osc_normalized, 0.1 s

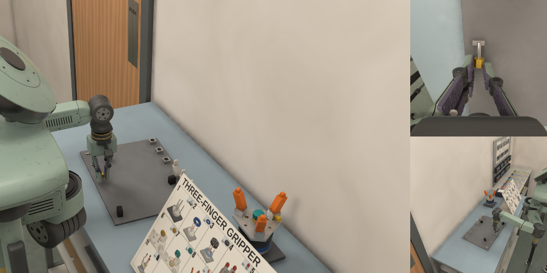R 468 305 43, 0 0 -100, 100 -10 0, 14. Base. Camera -15 -936 1014, 49 70 -52, 84 -53 9

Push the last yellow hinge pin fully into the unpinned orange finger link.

[0.024, -0.061, 0.119, 0.000, -0.001, -0.048, 0.89, 0.000, 0.000, 0.000]
